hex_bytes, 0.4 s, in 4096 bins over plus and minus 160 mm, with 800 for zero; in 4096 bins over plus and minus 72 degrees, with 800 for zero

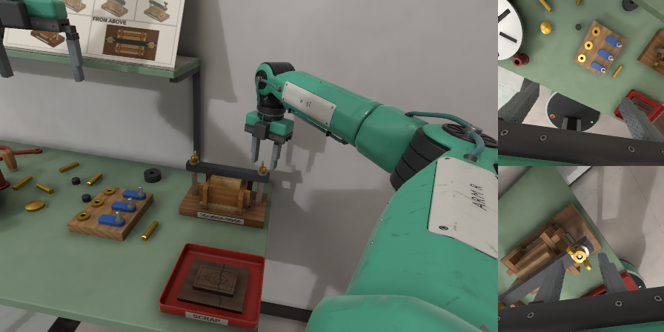R 72 324 593, 1 100 -1, 83 -1 -56, 46. L -377 129 509, 0 100 0, 99 0 17, 110. Camera 503, 5 50 86, 100 -10 0

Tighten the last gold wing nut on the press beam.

697ADF5927FD7FE803945800805800800800800000
